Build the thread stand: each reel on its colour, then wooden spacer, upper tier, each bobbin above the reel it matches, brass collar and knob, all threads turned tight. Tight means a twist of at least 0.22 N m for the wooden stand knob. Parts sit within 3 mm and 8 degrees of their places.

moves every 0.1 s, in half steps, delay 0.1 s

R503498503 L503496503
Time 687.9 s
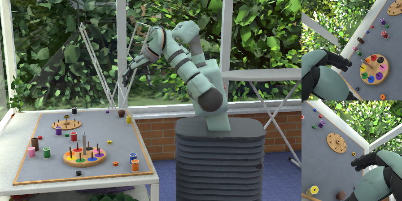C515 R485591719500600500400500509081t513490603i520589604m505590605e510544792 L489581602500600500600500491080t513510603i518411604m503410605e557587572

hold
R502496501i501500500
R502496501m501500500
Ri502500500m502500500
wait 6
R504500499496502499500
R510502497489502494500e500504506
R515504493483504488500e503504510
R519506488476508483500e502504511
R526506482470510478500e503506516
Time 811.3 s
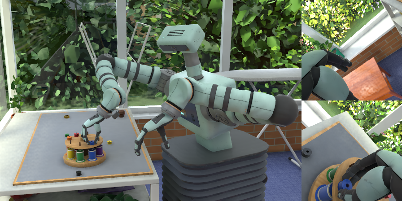C515 R443637592500600500401500483014t513524604i520551606m506551606e449570666 L505611510500600500591500542080t513510603i518411604m503410605e599578506

R501496503t500498500i500502500m500502500
R501494503t500498500i500503500m500503500
R501482503t500494500i500508500m500507500
R499470496500498500500m500507500
R490472464500492500500t500497500
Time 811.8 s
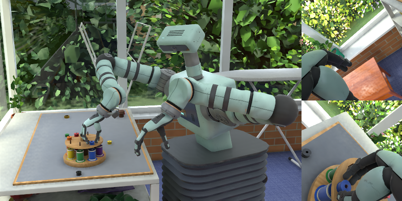C515 R443636592500600500401500483020t512522605i521554606m506554605e449569666 L505611510500600500591500542080t513510603i518411604m503410605e599578506

R478486432500486500500
R472512420500484500500
R472536418498484499500t500499500i499502500m500502500
R476558432497486501500
R484568451497490501500
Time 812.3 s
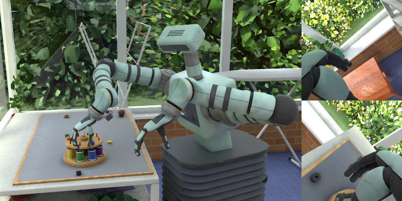C515 R437636575501600501404501472030t512518604i520560606m506561605e451576654 L505611510500600500591500542080t513510603i518411604m503410605e599578506

R492558474497494501500
R497540490497496501500
R500520500
hold
hold
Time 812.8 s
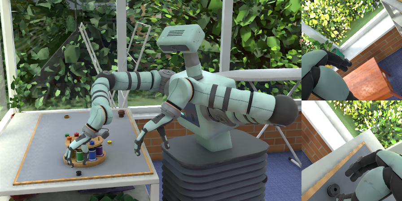C515 R434650567501600500406501467032t512517604i520562606m506562605e451587648 L505611510500600500591500542080t513510603i518411604m503410605e599578506

hold
R501508503
R501518503499500502500
R502526501
R502528501t501503500i500496500m500497500
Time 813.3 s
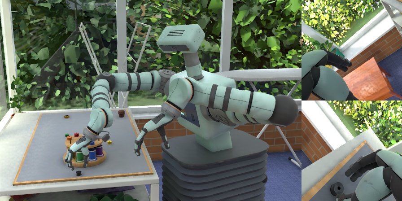C515 R434652567500600500406500466032t512517604i520562606m506562605e451588648 L505611510500600500591500542080t513510603i518411604m503410605e599578506

R501524504t501506500i500494500m500495500
R499516504i500494500m500495500
R501506503t500505500i500493500m500494500
Rt500504500i500493500m500494500
Rt500504500i500493499m500494500
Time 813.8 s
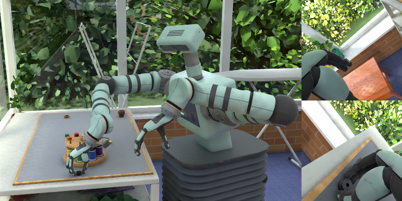C515 R434658567500600500406500466020t513523605i520555606m506556605e451592647 L505611510500600500591500542080t513510603i518411604m503410605e599578506

Rt500504500i500492499m500494500
Rt500501499i500497499m500499499
Rt500506498i500496499m499498498
R501496503t501511497i499496498m499496498
R501484503t501513497i499495498
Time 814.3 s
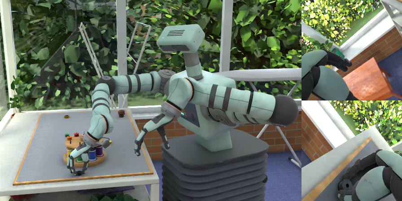C515 R434658567500600500406500466015t513524604i520551606m505552605e451592647 L505611510500600500591500542080t513510603i518411604m503410605e599578506

R501466504500498500500t501511497m500495498
R500440511500492500500i499494498
R501418520500488500500i499493498e492452529
R500412534500486500500e490446545
R500412547500482500500e487454559
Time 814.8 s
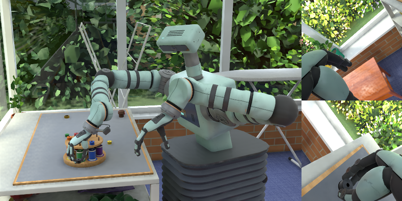C515 R434644570500600500408499460013t513525604i521550605m505552605e450585651 L505611510500600500591500542080t513510603i518411604m503410605e599578506

R500418559501478498500e487456576
R500426570501476498500e488466585
R499436578501474498500e492478593
R499446585500474500500e497484601
R501456592500472500500
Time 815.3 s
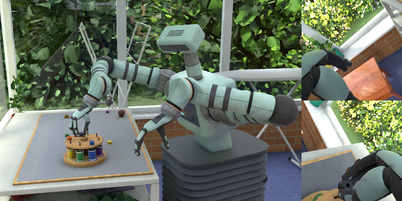C515 R434624588500600499419499441013t513525604i521550605m505552605e447573674 L505611510500600500591500542080t513510603i518411604m503410605e599578506

R501470596503470499500
R498486599503468499500
R497506597501468498500
R499532580501470498500
R501552562501474498500
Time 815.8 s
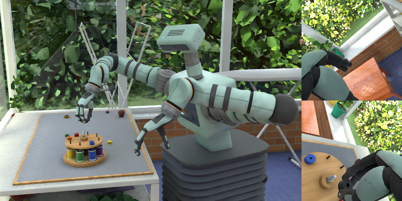C515 R434621613500600499440499420013t513525604i521550605m505552605e451574704 L505611510500600500591500542080t513510603i518411604m503410605e599578506

R502548537501482498500t502511497i498494498
R499534515502490501500
R501518504
hold
hold
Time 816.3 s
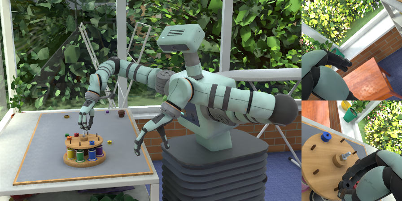C515 R434631620500600500450500413013t513525604i520550605m505552605e453580713 L505611510500600500591500542080t513510603i518411604m503410605e599578506

hold
R502500501
R503506499
R503510499
R502514501
R501518503
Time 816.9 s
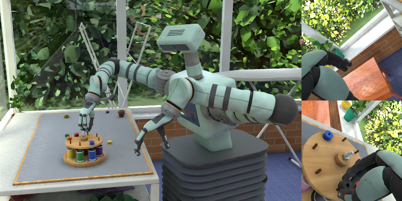C515 R434633619500600500450500414013t513525604i520550605m505552605e453581713 L505611510500600500591500542080t513510603i518411604m503410605e599578506

R501520503
R501512503
hold
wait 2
Rt501506498i499497499m500498499
R499496502t500499500i500499500m500499500
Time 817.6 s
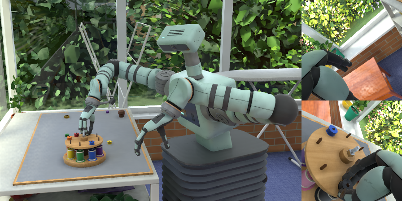C515 R434637619500600500450500414013t513525604i520550605m505552605e453583713 L505611510500600500591500542080t513510603i518411604m503410605e599578506

Ri500501500m500501500
R502496501t500499500i500502500m500502500
Rt500498500i500502500m500503500
R502494501t500497500i500503500m500503500
R501480503t500494500i500508500m500506500
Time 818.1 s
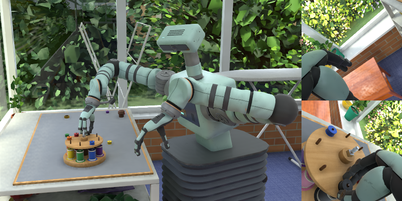C515 R434637619500600500450500414018t513523604i520553606m505554605e453583713 L505611510500600500591500542080t513510603i518411604m503410605e599578506

R506464502t500496500
R520440499500498500500t500498500
R532422495500496500500
R532434493500496500500m500501500
R527458495501496498500
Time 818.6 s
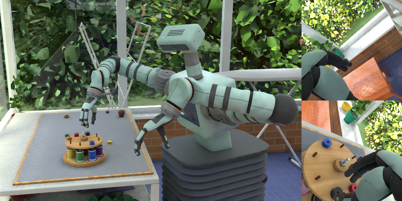C515 R437625619500600500451500413029t513518604i520560606m505560605e454577713 L505611510500600500591500542080t513510603i518411604m503410605e599578506

R515480499
hold
hold
hold
B500500499
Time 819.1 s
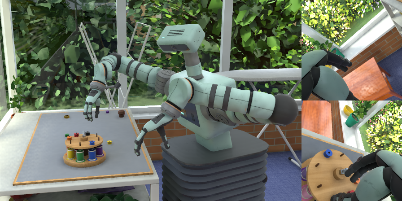C515 R441620618501600500453501412030t513518604i520561606m505560605e454574713 L505611510500600500591500542080t513510603i518411604m503410605e599578506

B497496489
B491491471
B487486456
R504496512497500501500 B485483450
B486484454
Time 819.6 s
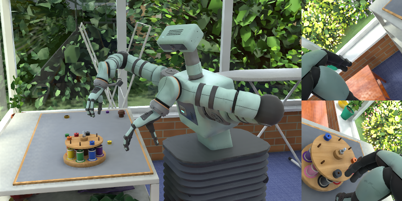C515 R441619636500600500444501417030t513518604i520561606m505560605e462574727 L495611522500600500594500533080t513510603i518411604m503410605e590578509

B490489466
B496495485
hold
R499498491
hold
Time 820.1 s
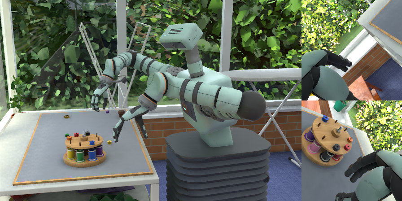C515 R443620652500600500438500422030t513518604i520561606m505560605e473575743 L487611534500600500597500525080t513510603i518411604m503410605e579578514

hold
hold
hold
hold
hold
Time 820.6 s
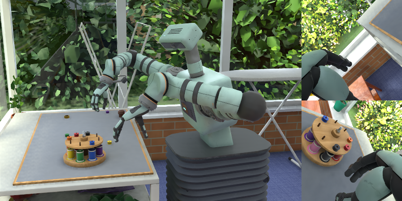C515 R443620652500600500438500422030t513518604i520561606m505560605e473575743 L487610534500600500597500525080t513510603i518411604m503410605e579578514

hold
R506506500t500498500i500501500m500501500
R513520498
R521540495500502500500m500501500
R525558490
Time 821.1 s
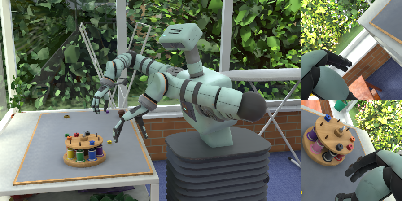C515 R445623651500600500437500422032t513517604i520561606m505561605e473576743 L487611534500600500597500525080t513510603i518411604m503410605e579578514

R530572487500502500500
R532576488
R529574491499502502500
R522566493
R514548497
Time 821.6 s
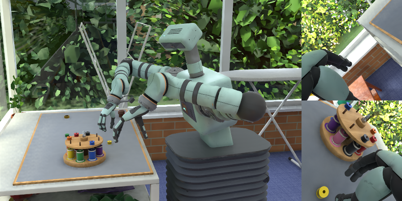C515 R452644648500600500436500423032t513517604i520562606m505561605e469585740 L487611534500600500597500525080t513510603i518411604m503410605e579578514

R509528499
R504512501
hold
hold
hold
R500506500
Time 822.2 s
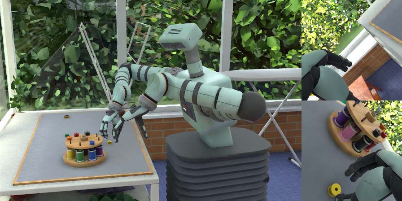C515 R453650648500600500436500423032t513517604i520562606m505561605e467591739 L487611534500600500597500525080t513510603i518411604m503410605e579578514

R500518500
R500526500
R499530502t500503500i500496500m500497500
R501526503t500505500i500493500m500495500
R504518501t500505500
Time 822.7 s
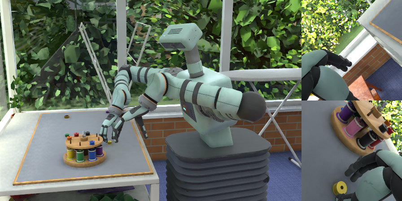C515 R453656647500600500436500423032t513517604i520561606m505561605e467595738 L487611534500600500597500525080t513510603i518411604m503410605e579578514

Rt500505500i500493499m500495500
Rt500504500i500493499m500495500
R501498503t500504500i500494500m500495500
Rt500501500i500497500m500495500
Rt500499500i499501500m500495500
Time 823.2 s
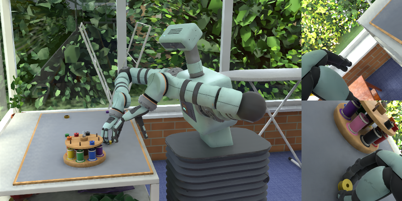C515 R453658647500600500436500423018t513523604i520552605m505554605e467597738 L487611534500600500597500525080t513510603i518411604m503410605e579578514

Rm500495500
R502496501499500497500t500505499i499496499m500499499
R502482501t501510498i499494499m500499499
R499464497t500509498
R494440487t501509498m500498499
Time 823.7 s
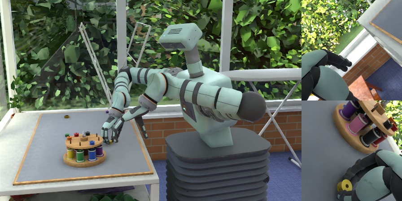C515 R453657647501600500436500423015t513523605i520551606m506550605e467596738 L487611534500600500597500525080t513510603i518411604m503410605e579578514

R485420476m500497498e490448475
R476414460i500494498
R470418447
R464426436
R461436431
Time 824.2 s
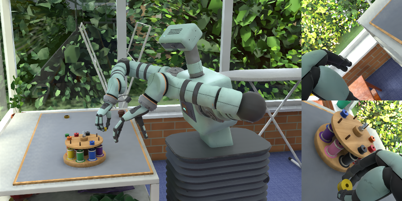C515 R447637638501600500436500423014t512524604i521550606m506550605e464583731 L487611534500600500597500525080t513510603i518411604m503410605e579578514

R458444427499502502500t502509498
R455450424t502510497i498494498
R454458422t502511497m499497499
R452468416t502512497i498493498
R450482416499500502500
